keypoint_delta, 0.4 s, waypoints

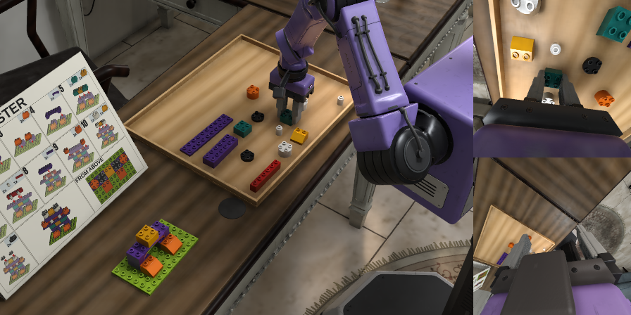R 306 767 1538, 0 100 0, 98 0 21, 94. L 129 1043 1185, 0 100 0, -83 0 56, 30. Camera 1069, 0 71 70, 100 0 0

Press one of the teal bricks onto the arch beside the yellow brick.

R500500500500500500500500500 L490468487524499484476499516
